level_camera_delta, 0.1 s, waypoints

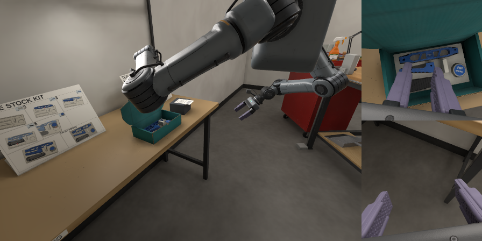R 360 499 1024, -74 67 6, -3 -13 99, 94. L -170 331 832, -31 87 38, 81 3 59, 30. Base. Camera 509, -2 46 89, 100 4 0

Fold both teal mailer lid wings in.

R500500500 L467480470496526499500 B500500500
